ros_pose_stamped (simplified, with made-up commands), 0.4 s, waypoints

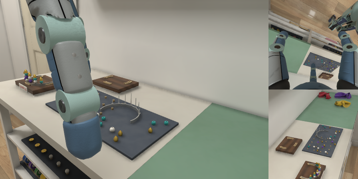R 217 -360 247, 0 0 -100, 0 100 0, 142, tips 0 -82 147, 71 41 147, -71 41 147. Base. Camera 175 -520 303, 67 66 -35, 71 -70 4
pose: {position: {x: 0.2171, y: -0.3597, z: 0.2468}, orientation: {x: 0.000, y: -1.000, z: 0.000, w: 0.000}}
gripper: {position: 0.1421}
thumb: {thumb_x: 0.0000, thumb_y: -0.0818, thumb_z: 0.1467}
index: {index_x: 0.0707, index_y: 0.0407, index_z: 0.1467}
middle: {middle_x: -0.0707, middle_y: 0.0408, middle_z: 0.1467}
base: {forward: 0.0000, left: 0.0000, turn_left: 0.000}

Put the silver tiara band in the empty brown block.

pose: {position: {x: 0.2166, y: -0.3586, z: 0.2474}, orientation: {x: 0.000, y: -1.000, z: 0.000, w: 0.000}}
base: {forward: 0.0398, left: -0.0579, turn_left: 0.047}
